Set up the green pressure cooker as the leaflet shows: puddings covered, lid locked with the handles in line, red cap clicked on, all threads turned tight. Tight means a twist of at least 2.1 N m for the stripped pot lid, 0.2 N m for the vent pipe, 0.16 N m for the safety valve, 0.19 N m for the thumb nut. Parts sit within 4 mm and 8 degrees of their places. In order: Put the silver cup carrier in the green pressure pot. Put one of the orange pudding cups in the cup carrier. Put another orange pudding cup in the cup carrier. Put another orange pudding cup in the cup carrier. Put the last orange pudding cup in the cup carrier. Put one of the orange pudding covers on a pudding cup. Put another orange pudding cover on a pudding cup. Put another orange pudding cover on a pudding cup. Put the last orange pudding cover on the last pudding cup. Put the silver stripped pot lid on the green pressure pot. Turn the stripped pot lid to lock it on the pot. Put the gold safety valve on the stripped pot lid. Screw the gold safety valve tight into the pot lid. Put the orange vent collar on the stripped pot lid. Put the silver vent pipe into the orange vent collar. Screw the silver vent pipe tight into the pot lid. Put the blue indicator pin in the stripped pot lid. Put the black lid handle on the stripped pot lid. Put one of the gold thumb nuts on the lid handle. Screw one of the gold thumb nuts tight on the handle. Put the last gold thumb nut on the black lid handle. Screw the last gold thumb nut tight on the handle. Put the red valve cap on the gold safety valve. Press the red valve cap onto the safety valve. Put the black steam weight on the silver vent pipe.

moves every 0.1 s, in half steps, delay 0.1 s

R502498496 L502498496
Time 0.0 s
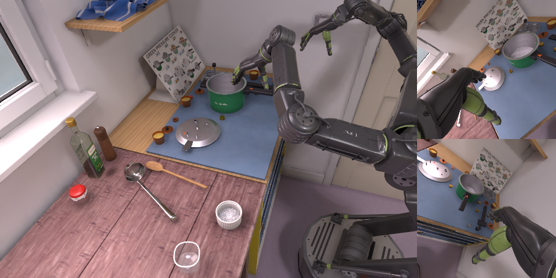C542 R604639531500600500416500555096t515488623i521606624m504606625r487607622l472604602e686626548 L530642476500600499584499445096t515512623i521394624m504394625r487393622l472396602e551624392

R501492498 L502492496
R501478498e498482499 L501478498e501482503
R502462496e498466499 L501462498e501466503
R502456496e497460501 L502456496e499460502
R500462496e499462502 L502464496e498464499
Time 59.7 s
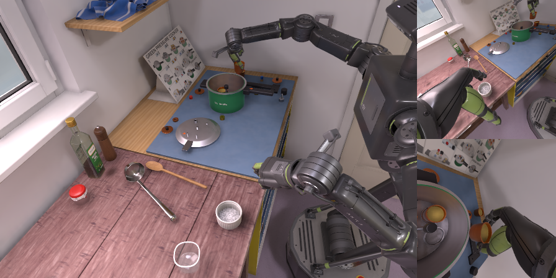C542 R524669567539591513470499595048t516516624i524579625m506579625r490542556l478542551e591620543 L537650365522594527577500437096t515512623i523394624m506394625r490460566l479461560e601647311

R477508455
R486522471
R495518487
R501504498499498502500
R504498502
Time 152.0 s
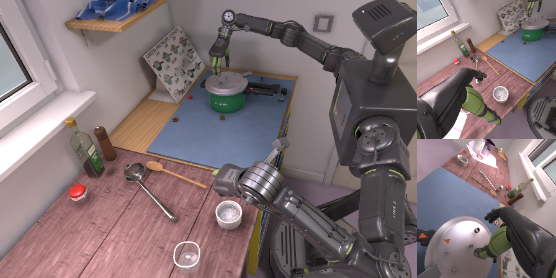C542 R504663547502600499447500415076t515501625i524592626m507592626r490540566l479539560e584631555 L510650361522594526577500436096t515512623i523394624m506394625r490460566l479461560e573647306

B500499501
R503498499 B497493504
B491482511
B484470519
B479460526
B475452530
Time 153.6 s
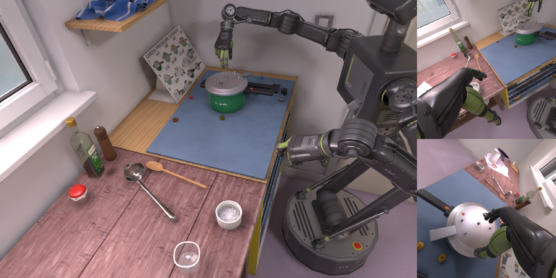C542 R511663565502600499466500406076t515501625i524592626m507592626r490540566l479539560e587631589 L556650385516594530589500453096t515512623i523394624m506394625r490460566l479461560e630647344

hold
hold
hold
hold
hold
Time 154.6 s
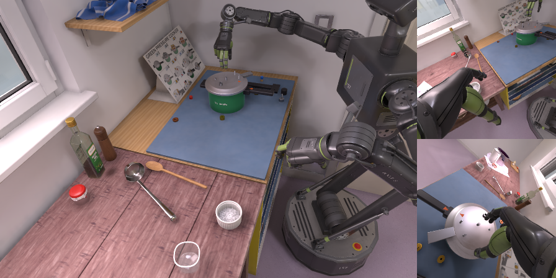C542 R510663564502600499466500406076t515501625i524592626m507592626r490540566l479539560e587631589 L555650384516594530588500453096t515512623i523394624m506394625r490460566l479461560e629647343

Re501474498
Re502474496
Re500474496
Re503472495
Re501472494
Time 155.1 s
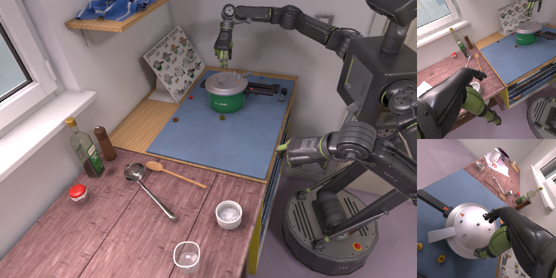C542 R511663564502600499466500406076t515501625i524592626m507592626r490540566l479539560e588624589 L556650384516594530588500453096t515512623i523394624m506394625r490460566l479461560e629647343

Re502472492
Re500474491
Re499474488
Re497472487
Re498474486
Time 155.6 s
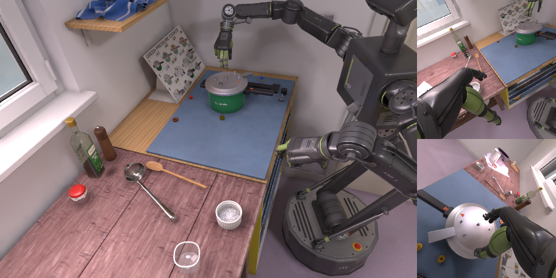C542 R511662564502600499466500406076t515501625i524592626m507592626r490540566l479539560e589616587 L556650384516594530588500453096t515512623i523394624m506394625r490460566l479461560e629647343

hold
hold
hold
hold
R513486502499490497500t500502500i500498500m500498500 L506502529494508504500t500498501i501503501m500502500
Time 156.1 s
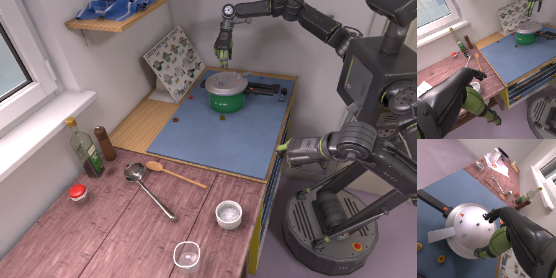C542 R511662564502600500466500406076t515501625i524592626m507592626r490540566l479539560e589613585 L556650384516594530588500453096t515512623i523394624m506394625r490460566l479461560e629647343

R524472501496478494500t500511500i500489500m500489500 L508508560488516507500t500488501i500515501m500512500
R535480502497470492500t500511500i500489500m500489500e483512494 L509512580487522509500t500489501
R541496502499462488500t500511500i500489500m500489500e483526494 L509514589486524511500t500487501i500511500m500512500
R547506503498456486500t500503500i500495500e478530491 L510516601482528514500t500488500i500510500m500512500
R550510502499454484500t500503500e479526488 L512518611481530515500t500488500i500512500m500512500
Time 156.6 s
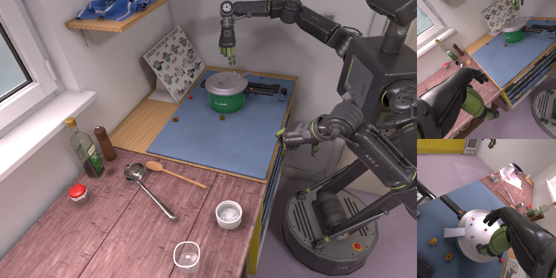C542 R519659564510600499492500400052t515513625i524580626m507580626r490540566l479539560e587615584 L557654402513598516579500438075t515499625i523410625m506407625r490460566l479461560e622650346

R548510502501454485500t500500499i500499500 L514518616482532518500t500489500i500510500m500512500
R547510499502456487500t500506499i499496499m500496498r500500499l500501499 L516520617481534520500t500495500i500501500m500502500l500500499
R543512499504462488500t500502500i500498500m500499499r500500499 L518520618483534521500t501484498i500505499m500507498r500500498l500500498
R538516499504466488500t500501500i500501500m500501500r500501500l501500500 L518520618487532522500t500501500i500501500m500501500r500500501l500500499
R530524499502474492500r500500501 L518522618489532523500t500490499i500508499m500508499r500500499l500500499
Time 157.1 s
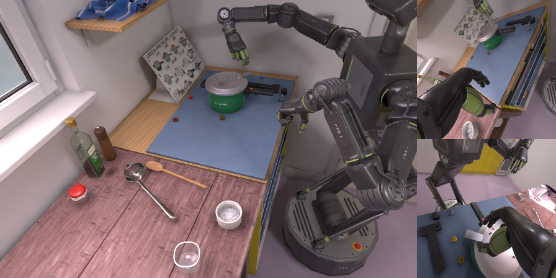C542 R531663565521598507531500405045t515516624i524576625m507576625r490540565l478540559e583619583 L560660434497600497556499417045t516481624i523422625m506421624r490460565l479461559e600656357

R521528499503484495500 L516522617489534523500t499505500i500499500m500500501r500500501l500500501
R512518499502492496500 L516522617489534523500
L517522615490534524500
R504498497 L518522613494534526500
L518522613497534525500
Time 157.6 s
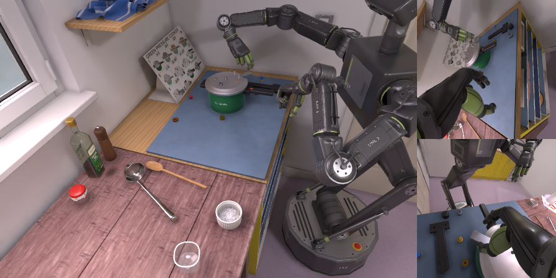C542 R534668565524597511542500409048t515516624i524578625m507578625r490540566l479539560e583621583 L563666466472596491526499404048t515485624i523422625m506422625r490460566l478461559e580658380

L517522611498534526500
L515524610498534526500
L515524610500532527500
L515524610502532528500
L515524605503532526500
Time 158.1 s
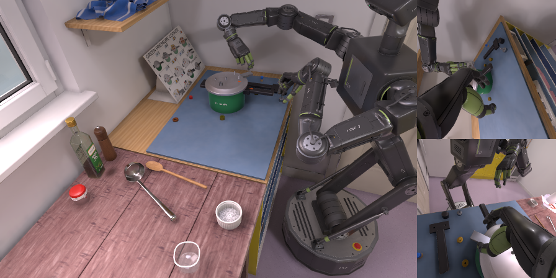C542 R534668565524597511542500409048t515516624i524578625m507578625r490540566l479539560e583621583 L567673498448585502495499400048t515485624i523422625m506422625r490460566l478461559e570660405

L513522600506532525500
L509522589507530521500
L508522580506526519500
L506524565505520516500
L505526549505516512500e498492521
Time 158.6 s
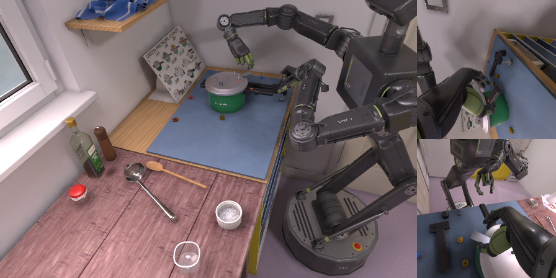C542 R534668565524597511542500409048t515516624i524578625m507578625r490540566l479539560e583621583 L570679524434572521468498405048t515485624i523422625m506422625r490460566l478461559e570663423

L503518526e495484506
hold
hold
hold
hold
